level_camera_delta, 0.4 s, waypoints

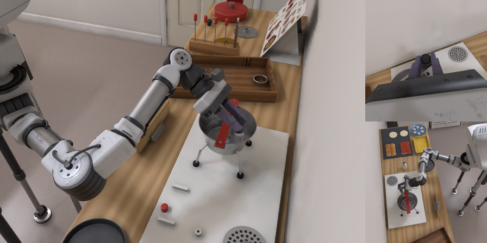R 152 578 606, 73 55 -41, -49 -1 -87, 23. Base. Camera 1671, 0 69 73, 100 0 0

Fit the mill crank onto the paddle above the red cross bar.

R471509533501533500477 B500500500
